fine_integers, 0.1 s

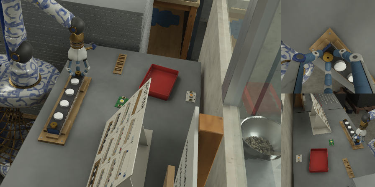R 346 -44 72, 1 0 -100, 22 -97 0, 33, tips 0 -24 146, 21 12 146, -21 12 146. Base. Camera 653 -1353 1110, 0 76 -65, 99 8 10
34558,-4389,7225,31178,3510,108,3278,0,-2446,14642,2142,1201,14629,-2086,1218,14625,0,0,0

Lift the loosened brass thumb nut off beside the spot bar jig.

34530,-4374,7226,31311,1954,116,3283,0,-2374,14626,2088,1129,14623,-2037,1261,14615,-12,-13,1
